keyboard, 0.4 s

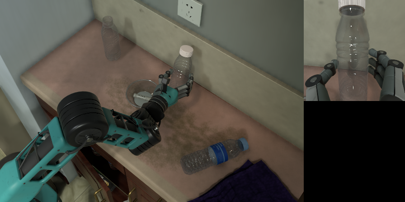R 72 967 747, 54 8 84, 84 -4 -53, 56, tips 0 -38 122, 19 33 123, 0 33 123, -19 31 123. Camera 2071, -2 83 56, 100 2 0

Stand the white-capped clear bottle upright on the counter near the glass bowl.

> f2 i1 q1 l1 x14
